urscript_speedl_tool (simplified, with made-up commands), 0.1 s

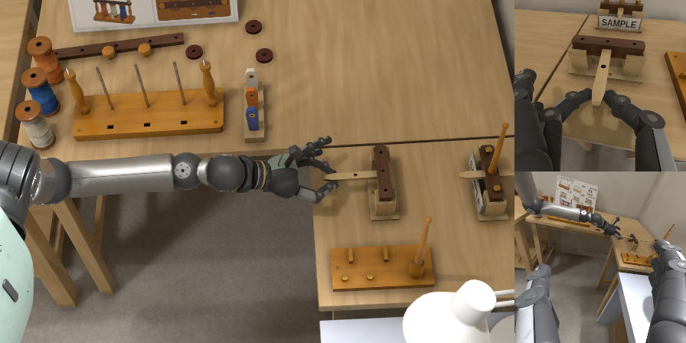R -193 1200 324, 8 20 98, 95 -30 -2, 126, tips 0 -75 145, 23 74 147, 0 74 147, -23 74 147. L 40 1434 913, 89 43 17, 15 6 -99, 12, tips 0 13 144, 23 -83 143, 0 -16 148, -23 -83 143. Camera 1492, -7 83 55, 100 8 0

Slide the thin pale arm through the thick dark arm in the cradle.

right: speedl(in_tool([0.000, 0.000, 0.000, 0.00, 0.00, 0.00]), a=5)
right: rq_move(0)
right: set_thumb([0.000, 0.000, 0.000])
right: set_index([0.000, 0.000, 0.000])
right: set_middle([0.000, 0.000, 0.000])
right: set_ring([0.000, 0.000, 0.000])
left: speedl(in_tool([0.040, 0.009, 0.091, 0.00, 0.00, 0.00]), a=5)
left: rq_move(255)
left: set_thumb([0.000, 0.000, 0.000])
left: set_index([0.000, 0.000, 0.000])
left: set_middle([0.000, 0.000, 0.000])
left: set_ring([0.000, 0.000, 0.000])
